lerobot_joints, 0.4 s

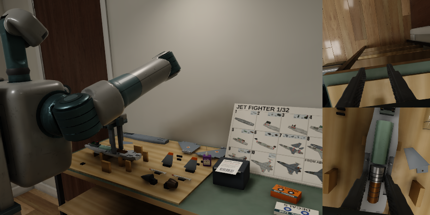R joints 106 5 -113 106 -80 66 5, 494 65 876, 0 0 -100, 100 1 0, 39. L joints 111 71 -119 117 -88 79 -47, 496 433 888, 0 0 -100, 100 0 0, 47. Torso joints 648. Base. Camera -350 -816 1315, 80 57 -20, 57 -82 -6
{"right_j1.pos": 105.9, "right_j2.pos": 5.3, "right_j3.pos": -112.6, "right_j4.pos": 105.9, "right_j5.pos": -79.7, "right_j6.pos": 65.8, "right_j7.pos": 5.0, "right_grip.pos": 30, "left_j1.pos": 111.4, "left_j2.pos": 71.5, "left_j3.pos": -118.6, "left_j4.pos": 116.8, "left_j5.pos": -87.8, "left_j6.pos": 79.3, "left_j7.pos": -46.8, "left_grip.pos": 37, "t1.pos": 648.0, "forward.pos": 0.0, "left.pos": 0.0, "turn_left.pos": 0.0}

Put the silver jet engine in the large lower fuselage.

{"right_j1.pos": 107.7, "right_j2.pos": 6.5, "right_j3.pos": -111.1, "right_j4.pos": 106.7, "right_j5.pos": -77.7, "right_j6.pos": 67.2, "right_j7.pos": 4.2, "right_grip.pos": 30, "left_j1.pos": 110.5, "left_j2.pos": 67.1, "left_j3.pos": -117.1, "left_j4.pos": 121.9, "left_j5.pos": -87.8, "left_j6.pos": 78.7, "left_j7.pos": -37.5, "left_grip.pos": 37, "t1.pos": 648.0, "forward.pos": 0.0, "left.pos": -0.1, "turn_left.pos": 0.0}
